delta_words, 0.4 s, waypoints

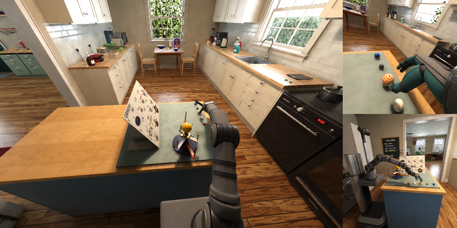R 246 552 722, -28 87 41, 72 -9 69, 44, tips 13 12 105, 20 68 105, 6 68 105. Base. Head -5 39. Camera 1479, 0 63 77, 100 0 0

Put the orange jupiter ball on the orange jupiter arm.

R left 11 down 35 away 18 close 1t500500500i500500500m500498500 E500500
